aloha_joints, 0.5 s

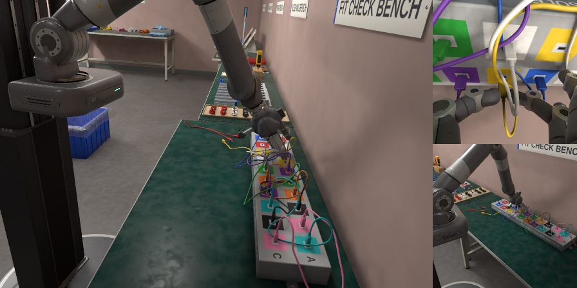R joints -9 49 13 106 41 -15 -122, 703 232 836, 55 19 -81, -22 97 7, 9, tips 0 -19 159, 30 93 177, 0 13 161, -30 97 176. Torso joints 782. Base. Camera 689 -799 1280, -20 90 -39, 97 24 6
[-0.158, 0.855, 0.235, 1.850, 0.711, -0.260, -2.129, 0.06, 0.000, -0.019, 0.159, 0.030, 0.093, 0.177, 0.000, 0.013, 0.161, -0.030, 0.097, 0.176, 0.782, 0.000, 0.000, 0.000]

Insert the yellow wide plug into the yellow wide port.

[-0.155, 0.872, 0.239, 1.844, 0.704, -0.274, -2.121, 0.00, 0.000, -0.002, 0.149, 0.030, 0.094, 0.176, 0.000, -0.011, 0.145, -0.030, 0.095, 0.176, 0.781, 0.000, 0.000, 0.000]
